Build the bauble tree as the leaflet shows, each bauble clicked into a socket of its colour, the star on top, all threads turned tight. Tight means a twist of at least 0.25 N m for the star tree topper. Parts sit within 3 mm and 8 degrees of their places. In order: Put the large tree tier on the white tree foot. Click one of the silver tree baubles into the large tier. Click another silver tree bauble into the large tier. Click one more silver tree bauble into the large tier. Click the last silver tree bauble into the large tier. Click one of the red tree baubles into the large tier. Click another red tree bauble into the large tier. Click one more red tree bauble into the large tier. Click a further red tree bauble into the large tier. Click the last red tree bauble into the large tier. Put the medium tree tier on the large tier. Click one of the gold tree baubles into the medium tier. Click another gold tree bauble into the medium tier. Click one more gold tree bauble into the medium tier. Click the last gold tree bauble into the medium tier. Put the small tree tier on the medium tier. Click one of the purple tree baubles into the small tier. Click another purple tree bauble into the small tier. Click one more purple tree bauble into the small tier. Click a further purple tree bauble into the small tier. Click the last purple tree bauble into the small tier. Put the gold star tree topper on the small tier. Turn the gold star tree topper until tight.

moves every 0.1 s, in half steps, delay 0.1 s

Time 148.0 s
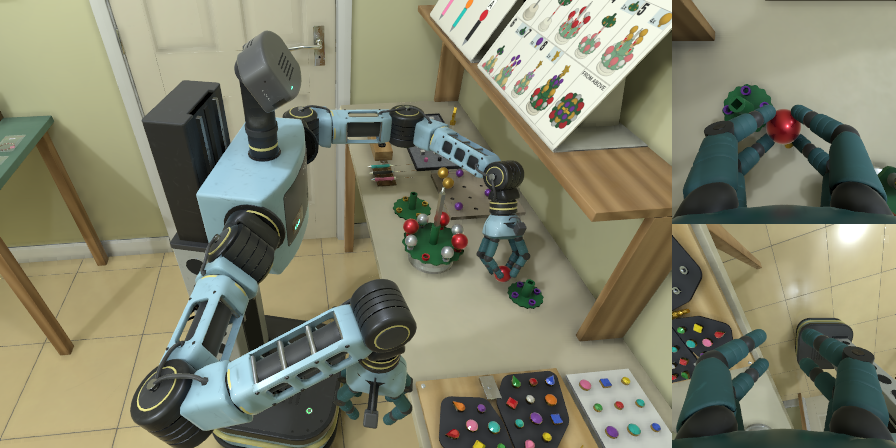C541 R514667332500600500401500515036t519474631i519526631m481526631r481474631e446645322 L595692425503585448400500496015t519515630i519484630m481482631r481517631e544646513

L476506489
hold
L494500500
hold
hold
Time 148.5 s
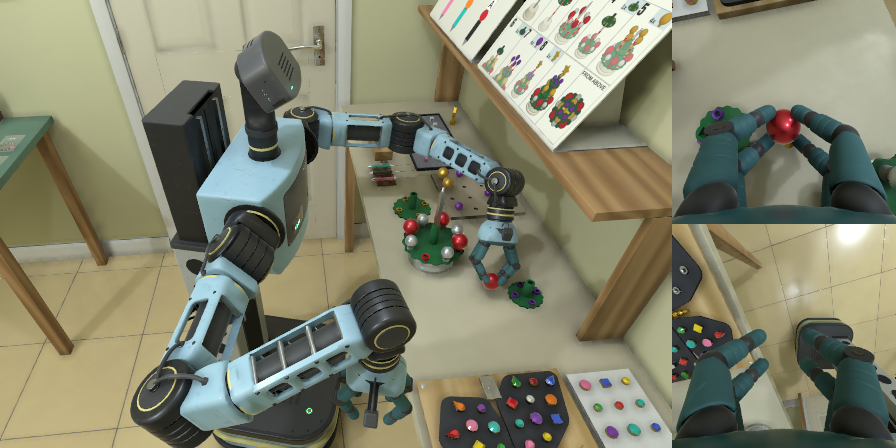C541 R514667333500600500401500515036t519474631i519526631m481526631r481474631e446645321 L589694422491583445401499515015t519515630i519484630m481482631r481517631e544649511

L498512500
L498526502
L498536502
L498534502
hold
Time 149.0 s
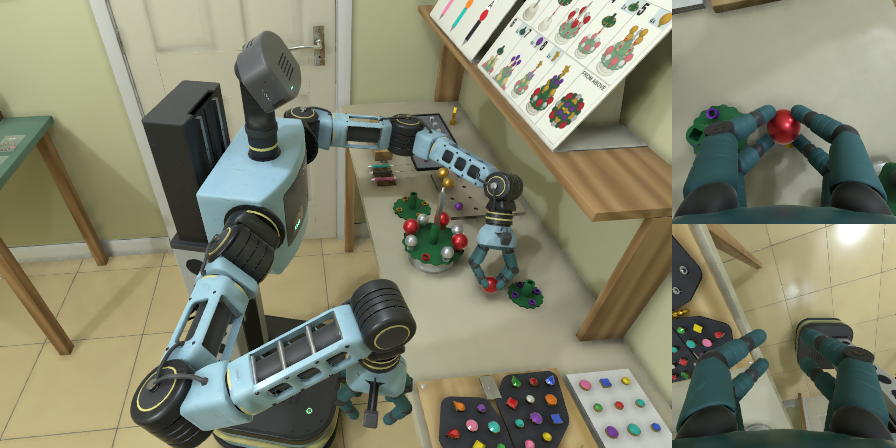C541 R514667333500600500401500515036t519474631i519526631m481526631r481474631e446645321 L589697422491583445401499515015t519515630i519484630m481482631r481517631e544651511

L498512502
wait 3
Lt499492497i501513495m501515494r501487495
L498500502t500497499i500505498m500505498r500495498
Lt500501500i500499500m500499500r500501500
Lt500503500i500497500m500497500r500503500
